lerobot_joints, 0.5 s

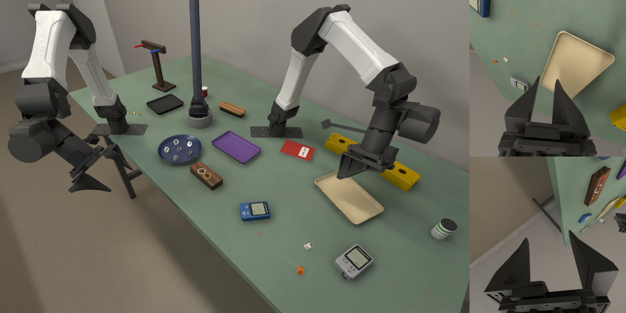R joints 6 9 110 42 51 -18, 383 -166 885, 19 66 -73, -57 68 47, 75. L joints -35 11 101 56 70 3, 361 434 890, 35 -17 -92, -52 79 -34, 30. Camera 814 137 1371, -73 1 -68, -1 100 2
{"right_j1.pos": 6.4, "right_j2.pos": 8.8, "right_j3.pos": 109.8, "right_j4.pos": 41.9, "right_j5.pos": 50.6, "right_j6.pos": -18.0, "right_grip.pos": 100, "left_j1.pos": -34.6, "left_j2.pos": 10.6, "left_j3.pos": 101.5, "left_j4.pos": 55.9, "left_j5.pos": 70.1, "left_j6.pos": 2.9, "left_grip.pos": 40}

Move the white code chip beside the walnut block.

{"right_j1.pos": 14.5, "right_j2.pos": 11.8, "right_j3.pos": 106.1, "right_j4.pos": 40.6, "right_j5.pos": 54.3, "right_j6.pos": -30.9, "right_grip.pos": 100, "left_j1.pos": -24.9, "left_j2.pos": 16.1, "left_j3.pos": 95.6, "left_j4.pos": 56.5, "left_j5.pos": 72.2, "left_j6.pos": -8.8, "left_grip.pos": 40}
